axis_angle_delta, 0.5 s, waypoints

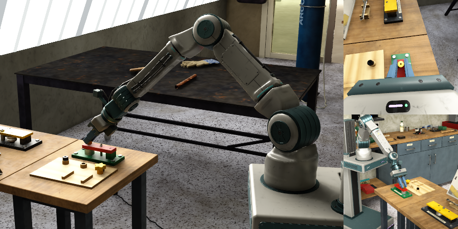R 707 -282 66, 63 -25 -74, -38 -93 0, 17. Camera 248 1517 734, 9 -95 -30, -99 -10 1

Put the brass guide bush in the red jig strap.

position: 0.0 0.0 -0.4; rotation: -0.59 -0.78 -0.21 0.1; gripper: 3.0
